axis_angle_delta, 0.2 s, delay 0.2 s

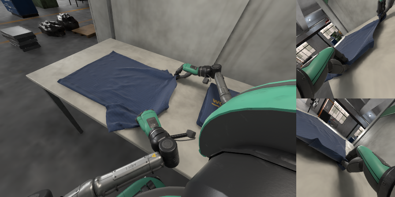R 504 -585 34, 47 23 -85, 77 37 53, 0, tips 22 48 122, 17 59 126, 5 39 120, -13 47 122, -28 50 110. L 337 -232 33, 45 -10 -89, -86 20 -46, 0, tips 14 -42 125, 22 -53 126, 5 -51 127, -12 -47 122, -28 -49 109. Base. Head -35 42. Camera 123 -48 492, 52 -43 -74, -57 -82 7

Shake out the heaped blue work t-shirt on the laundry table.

right position: 0.0 0.0 -0.2; thumb: -0.5 -0.1 -0.3; index: 0.3 -0.3 -0.3; middle: 0.0 1.7 0.4; ring: 0.0 1.2 0.1; little: -0.1 1.2 0.1
left position: 0.0 0.0 -0.3; gripper: 0.1; thumb: 0.2 -0.8 -0.6; index: -0.2 0.0 -0.2; middle: 0.0 -0.6 -0.2; ring: -0.1 -1.3 0.1; little: -0.1 -1.3 0.1
base: 0.0 0.0 0.0
